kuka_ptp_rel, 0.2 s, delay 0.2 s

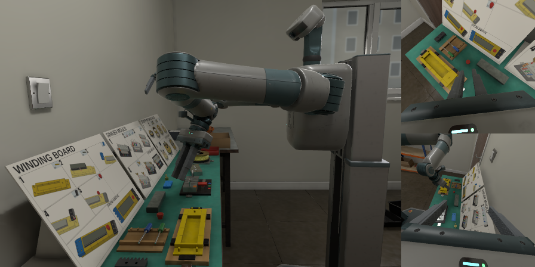R joints 83 33 -45 74 -67 89 -47, 701 -117 1193, 2 82 -57, 100 4 8, 128. L joints 100 33 -111 131 -109 103 154, 518 244 905, 31 46 -83, 83 -55 0, 24. Torso joints 655. Camera 269 1053 1181, 20 -97 -16, -98 -20 -3

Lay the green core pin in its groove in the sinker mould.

R: PTP_REL {A1 0.18, A2 -0.07, A3 -0.01, A4 -0.12, A5 0.02, A6 0.09, A7 0.07}
L: PTP_REL {A1 0.01, A2 4.14, A3 -1.08, A4 -5.05, A5 2.15, A6 -0.27, A7 2.29}
SET_torso({t1 -1.6})
